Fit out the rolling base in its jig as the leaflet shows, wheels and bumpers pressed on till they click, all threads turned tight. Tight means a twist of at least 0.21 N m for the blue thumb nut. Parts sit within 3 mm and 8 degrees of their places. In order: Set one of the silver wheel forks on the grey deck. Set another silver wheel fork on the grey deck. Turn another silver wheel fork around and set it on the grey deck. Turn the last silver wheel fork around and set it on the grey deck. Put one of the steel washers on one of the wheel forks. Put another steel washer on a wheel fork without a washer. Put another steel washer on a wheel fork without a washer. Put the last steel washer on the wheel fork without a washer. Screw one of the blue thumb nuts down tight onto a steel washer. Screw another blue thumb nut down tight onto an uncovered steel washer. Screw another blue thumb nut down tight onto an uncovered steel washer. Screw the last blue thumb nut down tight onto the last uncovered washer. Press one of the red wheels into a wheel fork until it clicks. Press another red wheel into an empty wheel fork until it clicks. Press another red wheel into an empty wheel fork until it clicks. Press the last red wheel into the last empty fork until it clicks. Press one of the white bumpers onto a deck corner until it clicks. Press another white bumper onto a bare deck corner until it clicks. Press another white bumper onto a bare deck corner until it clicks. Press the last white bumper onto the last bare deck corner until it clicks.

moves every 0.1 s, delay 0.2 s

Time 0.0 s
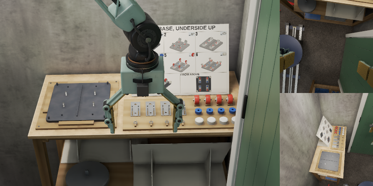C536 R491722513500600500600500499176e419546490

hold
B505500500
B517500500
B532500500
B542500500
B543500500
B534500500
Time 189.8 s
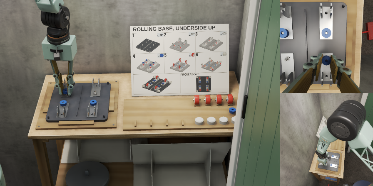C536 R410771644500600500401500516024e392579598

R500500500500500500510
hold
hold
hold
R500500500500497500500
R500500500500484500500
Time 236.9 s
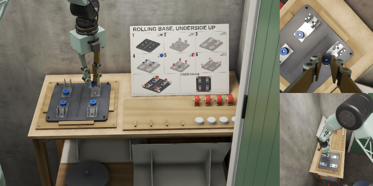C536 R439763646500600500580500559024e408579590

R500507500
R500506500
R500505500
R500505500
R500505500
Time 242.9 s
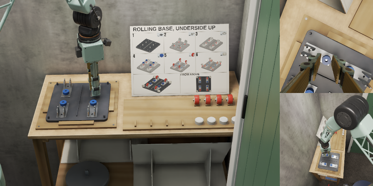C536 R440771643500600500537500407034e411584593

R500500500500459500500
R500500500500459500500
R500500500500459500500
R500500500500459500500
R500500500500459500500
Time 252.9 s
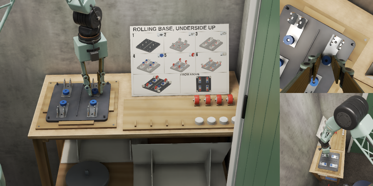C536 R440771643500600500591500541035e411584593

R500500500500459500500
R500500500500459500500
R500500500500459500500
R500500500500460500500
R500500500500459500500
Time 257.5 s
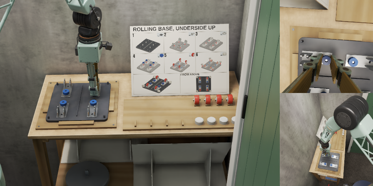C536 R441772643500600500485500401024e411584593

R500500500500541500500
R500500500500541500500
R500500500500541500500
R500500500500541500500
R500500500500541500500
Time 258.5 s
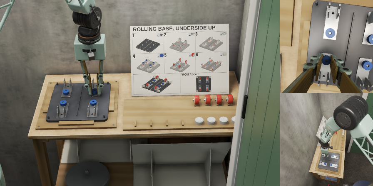C536 R441772643500600500400500509024e411584594

hold
R500500500500500500500
hold
R500500500500500500510
hold
hold
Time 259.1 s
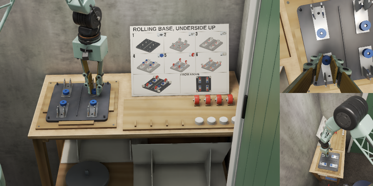C536 R441772643500600500405500532024e411584594

hold
R500500500500498500500
R500500500500485500500
R500500500500470500500
R500500500500461500500
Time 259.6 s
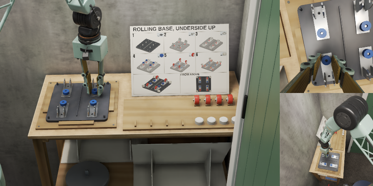C536 R441772643500600500404500529035e411584594

R500500500500459500500
R500500500500458500500
R500500500500459500500
R500500500500459500500
R500500500500459500500
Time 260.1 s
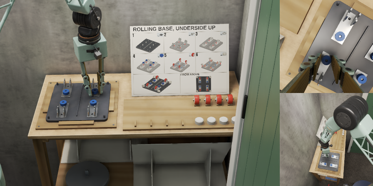C536 R441772643501600500409501459034e411584594

R500500500500459500500
R500500500500459500500
R500500500500459500500
R500500500499459500500
R500500500499460500500
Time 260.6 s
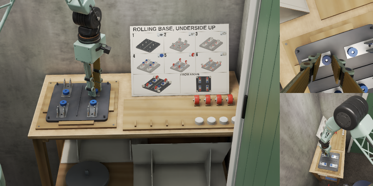C536 R441772643500600501462501407034e411584593

R500500500500459500500
R500500500500459500500
R500500500500459500500
R500500500500459500500
R500500500500459500500
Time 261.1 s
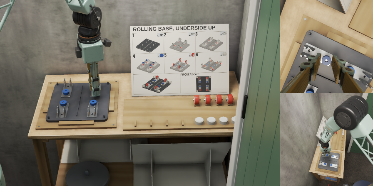C536 R441772643500600500529500404034e411584593

R500500500500459500500
R500500500500459500500
R500500500500459500500
R500500500500459500500
R500500500500459500500
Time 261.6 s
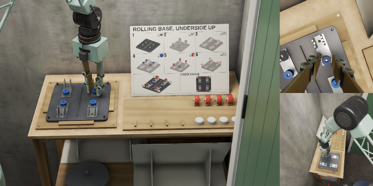C536 R441772643500600500590500456034e411584593

R500500500500459500500
R500500500500459500500
R500500500500459500500
R500500500500459500500
R500500500500459500500
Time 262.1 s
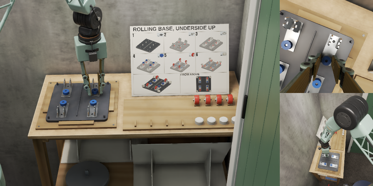C536 R440772643500600500597500523034e412584593

R500500500500459499500
R500500500500459499500
R500500500500459500500
R500500500500459500500
R500500500500459500500
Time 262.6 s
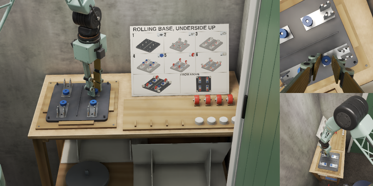C536 R440772643500600500549500587034e411584593

R500500500500459500500
R500500500500460500500
R500500500500459500500
R500500500500468500500
R500500500500484500500
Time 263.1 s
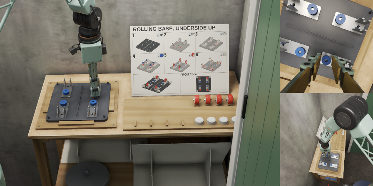C536 R440772643500600500476500597034e412584593

R500500500
hold
R500501500500501500480
hold
hold
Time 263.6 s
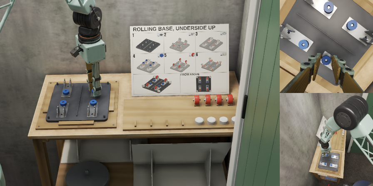C536 R441772644500600500455500589035e411584593

hold
hold
hold
R500499500500509500500
R500499500500525500500
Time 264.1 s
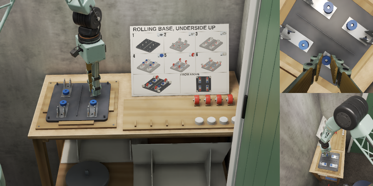C536 R440772643500600500456500590024e411584593

R500500500500537500500
R500500500500541500500
R500500500500541500500
R500500500500541500500
R500500500500541500500
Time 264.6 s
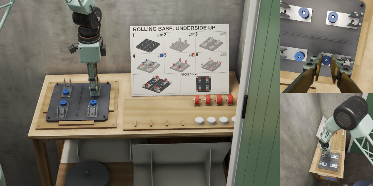C536 R440772643500600500508500600024e411584594

R500499500500541500500
R500499500500541500500
R500499500500541500500
R500499500500541500500
R500500500500542500500
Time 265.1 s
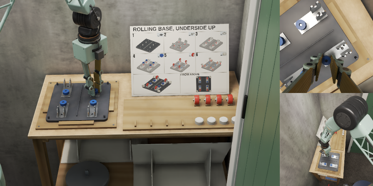C536 R440772643500600500569500573024e411584594

R500500500500541500500
R500500500500541500500
R500500500500541500500
R500500500500541500500
R500500500500541500500
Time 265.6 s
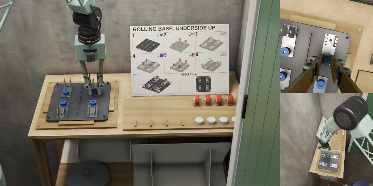C536 R440772643500600500600500498024e411584594

R500499500500541500500
R500499500500541500500
R500499500500541500500
R500499500500541500500
R500499500500541500500
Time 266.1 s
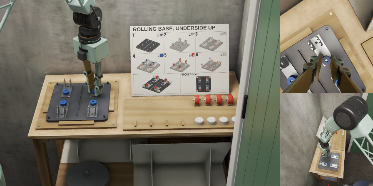C536 R441772643500600500577500436024e412584594

R500499500500541500500
R500500500500541500500
R500500500500542500500
R500500500500542500500
R500500500500541500500
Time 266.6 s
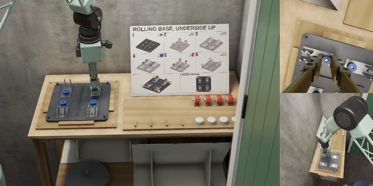C536 R441772643500600500505500400024e412585594

R500500500500541500500
R500500500500541499500
R500500500500541499500
R500499500500541500500
R500499500500541500500
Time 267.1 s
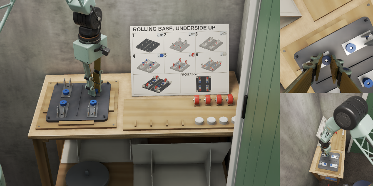C536 R441772643500600500434500424024e412584594

R500499500500541500500
R500499500500541500500
R500500500500541500500
R500500500500541500500
R500500500500538500500
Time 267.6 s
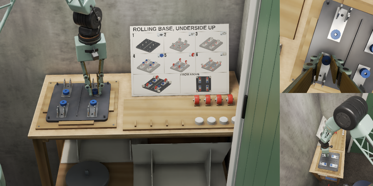C536 R441772643500600500401500489024e412584594

R500499500500523500500
hold
hold
hold
hold
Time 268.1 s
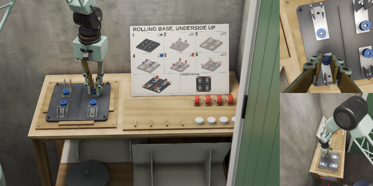C536 R441772643500600500405500532024e412585594

hold
hold
hold
R500498500500500500510
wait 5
R500501500500496500500
R500501500500482500500
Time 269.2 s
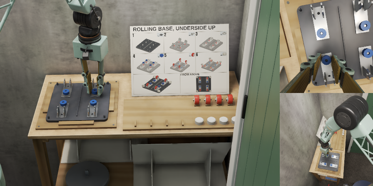C536 R441771643500600500405500532034e412584593

R500500500500467500500
R500500500500460500500
R500500500500458500500
R500500500500458500500
R500500500500459500500
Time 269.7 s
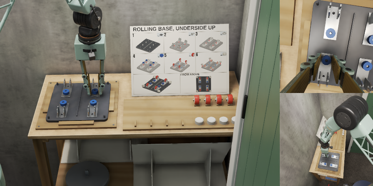C536 R441772643500600500400500500034e412584594

R500500500500460500500
R500500500500459500500
R500500499500459500500
R500500500500459500500
R500500500500459500500
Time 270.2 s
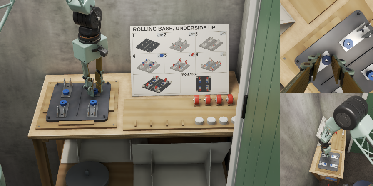C536 R441772643500600500433500426034e411584594

R500500500500459500500
R500500500500459500500
R500500500500459500500
R500500500500459500500
R500500499500459500500
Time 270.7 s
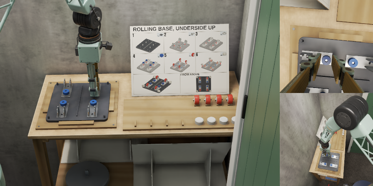C536 R441772643500600500502500400034e412584593

R500500500500459500500
R500500500500459500500
R500500500500459500500
R500500500500460500500
R500500500500460500500
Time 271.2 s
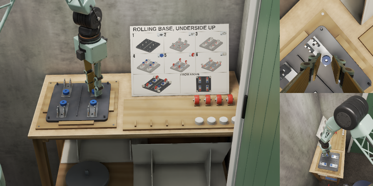C536 R441772643500600500564500423034e412584593

R500500500500459500500
R500500500500458500500
R500500500500459499500
R500500500500459499500
R500500500500459500500
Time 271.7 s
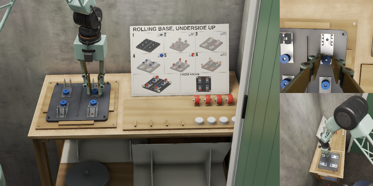C536 R441772643500600500599500488034e412584593

R500500500500459500500
R500500500500459500500
R500500500500459500500
R500500500500459500500
R500500500500459500500
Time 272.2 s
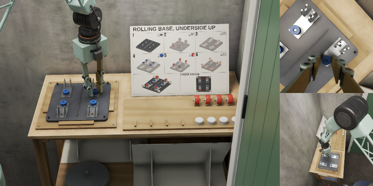C536 R441772643500600500576500565034e412584593

R500500500500459500500
R500500500500459500500
R500500500500459500500
R500500500500459499500
R500500500500460500500
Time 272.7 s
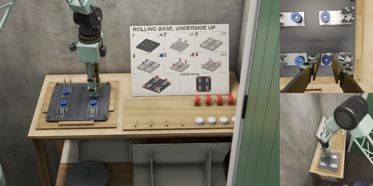C536 R441772643500600500510500599034e412584593

R500500500500472500500
R500500500500487500500
hold
R500500500500501500480
R501500500500501500500
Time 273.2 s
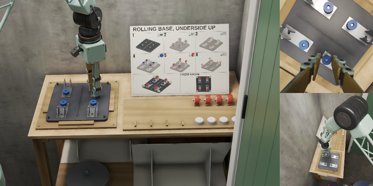C536 R441772643500600500455500589035e412584593

hold
hold
hold
hold
hold
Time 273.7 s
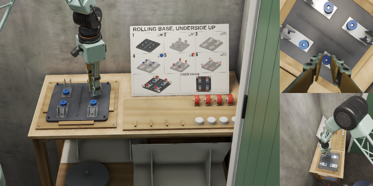C536 R441772643500600500456500590025e412584593

R500500500500512500500
R500500500500529500500
R500500500500539500500
R500500500500541500500
R500500500500541500500
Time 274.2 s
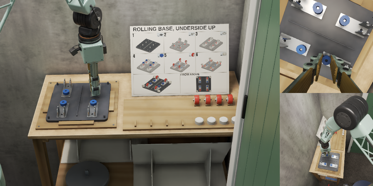C536 R441772643500600500474500597024e412584593

R500500500500541500500
R500500500500541500500
R500500500500541500500
R500500500500542500500
R500500500500542500500
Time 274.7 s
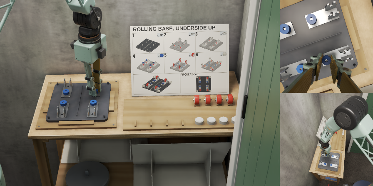C536 R441772643500600500554500584024e412584594

R500500500500541500500
R500500500500541500500
R500500500500541500500
R500500500500541500500
R500500500500541500500
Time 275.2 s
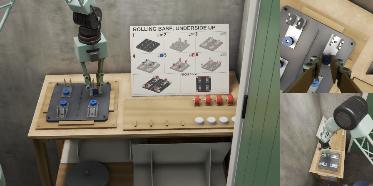C536 R441772643500600500595500531024e412584594

R500500500500542500500
R500500500500542500500
R500500500500541500500
R500500500500541500500
R500500500500542500500
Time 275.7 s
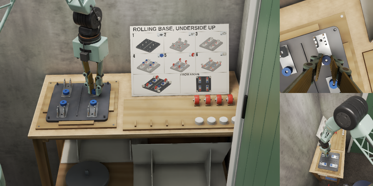C536 R441772643500600500587500451024e412584594

R500500500500542500500
R500500500500541500500
R500500500500541500500
R500500500500541500500
R500500500500541500500
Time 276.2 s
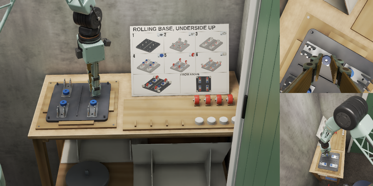C536 R441772643500600500536500407024e412584594

R500500500500541500500
R500500500500541500500
R500500500500542500500
R500500500500542500500
R500500500500541500500
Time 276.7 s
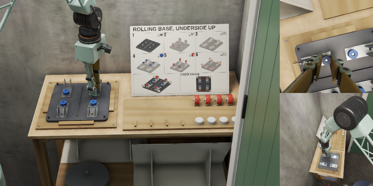C536 R441772643500600500462500407024e412584594

R500500500500541500500
R500500500500539500500
R500500500500535500500
R500500500500532500500
R500500500500532500500
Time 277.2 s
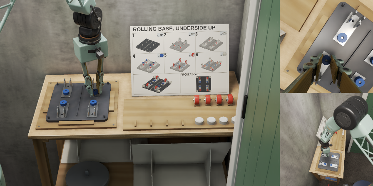C536 R441772643500600500407500463024e412584594

R500500500500525500500
R500500500500513500500
R500500500500505500500
hold
hold
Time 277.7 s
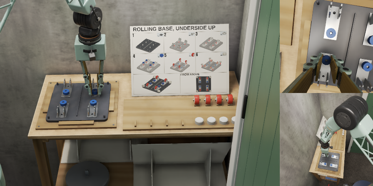C536 R441772643500600500400500499024e412584594

R500499500500502500512
hold
hold
hold
hold
hold
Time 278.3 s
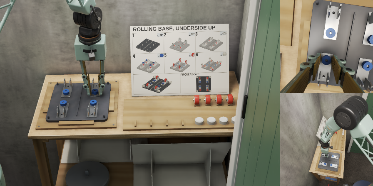C536 R441772643500600500400500501037e412584593

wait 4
R500501500
hold
R500501500
hold
hold
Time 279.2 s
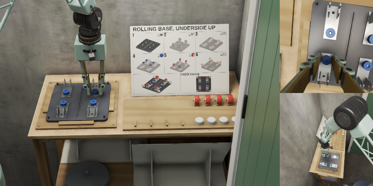C536 R441772643500600500400500502037e412584594

R500485500500498500500
R504470499500495500500
R518462496500488500500
R534469494500482500513
R548481492499478500500
R554491491499477500500
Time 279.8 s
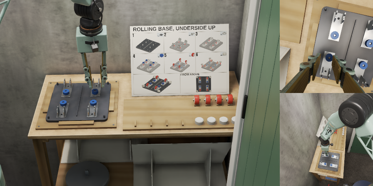C536 R445761642501600501401501490037e410578588

R558500491499477500500
R558501490500478500500
R558501490500477499500
R558501490500477498500
R557501490500478498500
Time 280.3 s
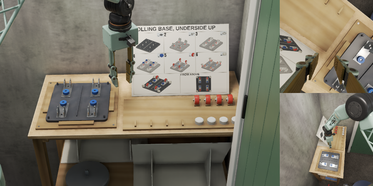C536 R474757638499600500413499451050e425581581

R557501490500478498500
R558501490500477498500
R557501490500477498500
R558501490501478498500
R557501490501478498500
